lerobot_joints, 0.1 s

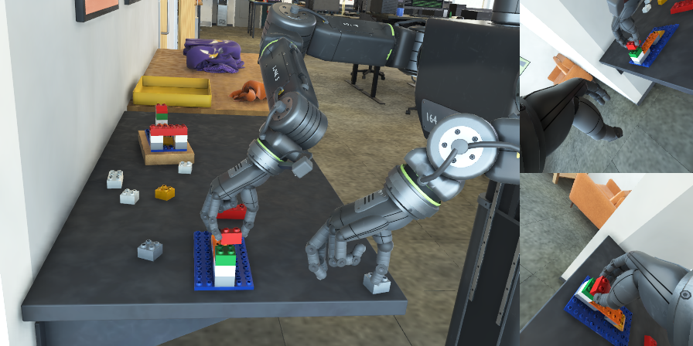R joints 97 5 -112 90 59 -72 102, 542 58 100, -1 0 -100, 99 -12 -1, 26, tips 13 19 104, 20 58 105, 5 58 105, -8 36 47, -18 35 43. L joints 97 83 -104 127 73 -49 23, 447 274 146, 0 0 -100, -89 46 0, 52, tips 13 -7 104, 20 -72 105, 5 -72 105, -8 -33 56, -18 -33 50. Torso joints 715. Base. Camera 724 753 465, -29 -89 -35, -96 28 7
{"right_j1.pos": 97.0, "right_j2.pos": 5.1, "right_j3.pos": -112.2, "right_j4.pos": 89.9, "right_j5.pos": 58.9, "right_j6.pos": -72.3, "right_j7.pos": 102.3, "right_grip.pos": 33, "right_thumb_x.pos": 12.5, "right_thumb_y.pos": 19.1, "right_thumb_z.pos": 104.3, "right_index_x.pos": 20.4, "right_index_y.pos": 58.1, "right_index_z.pos": 105.5, "right_middle_x.pos": 4.9, "right_middle_y.pos": 58.2, "right_middle_z.pos": 105.3, "right_ring_x.pos": -8.1, "right_ring_y.pos": 35.5, "right_ring_z.pos": 47.1, "right_little_x.pos": -18.4, "right_little_y.pos": 34.8, "right_little_z.pos": 42.6, "left_j1.pos": 97.3, "left_j2.pos": 82.6, "left_j3.pos": -104.1, "left_j4.pos": 127.2, "left_j5.pos": 72.8, "left_j6.pos": -48.9, "left_j7.pos": 22.9, "left_grip.pos": 65, "left_thumb_x.pos": 12.6, "left_thumb_y.pos": -7.0, "left_thumb_z.pos": 104.4, "left_index_x.pos": 20.3, "left_index_y.pos": -71.5, "left_index_z.pos": 105.3, "left_middle_x.pos": 5.4, "left_middle_y.pos": -71.8, "left_middle_z.pos": 105.0, "left_ring_x.pos": -8.3, "left_ring_y.pos": -33.4, "left_ring_z.pos": 55.5, "left_little_x.pos": -17.6, "left_little_y.pos": -33.0, "left_little_z.pos": 50.2, "t1.pos": 714.8, "forward.pos": 0.0, "left.pos": 0.0, "turn_left.pos": 0.0}

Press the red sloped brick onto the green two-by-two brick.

{"right_j1.pos": 95.8, "right_j2.pos": 3.1, "right_j3.pos": -112.8, "right_j4.pos": 86.4, "right_j5.pos": 58.3, "right_j6.pos": -73.4, "right_j7.pos": 104.3, "right_grip.pos": 15, "right_thumb_x.pos": 14.5, "right_thumb_y.pos": 33.1, "right_thumb_z.pos": 100.3, "right_index_x.pos": 19.3, "right_index_y.pos": 51.1, "right_index_z.pos": 103.5, "right_middle_x.pos": 4.9, "right_middle_y.pos": 51.2, "right_middle_z.pos": 102.3, "right_ring_x.pos": -9.1, "right_ring_y.pos": 36.5, "right_ring_z.pos": 47.1, "right_little_x.pos": -18.1, "right_little_y.pos": 34.8, "right_little_z.pos": 42.4, "left_j1.pos": 97.2, "left_j2.pos": 82.6, "left_j3.pos": -104.1, "left_j4.pos": 127.3, "left_j5.pos": 72.7, "left_j6.pos": -48.8, "left_j7.pos": 23.0, "left_grip.pos": 65, "left_thumb_x.pos": 12.5, "left_thumb_y.pos": -7.3, "left_thumb_z.pos": 104.4, "left_index_x.pos": 20.3, "left_index_y.pos": -72.4, "left_index_z.pos": 105.2, "left_middle_x.pos": 5.2, "left_middle_y.pos": -72.3, "left_middle_z.pos": 104.9, "left_ring_x.pos": -8.4, "left_ring_y.pos": -33.3, "left_ring_z.pos": 55.5, "left_little_x.pos": -17.3, "left_little_y.pos": -33.0, "left_little_z.pos": 50.3, "t1.pos": 715.6, "forward.pos": -0.1, "left.pos": 0.2, "turn_left.pos": 0.0}
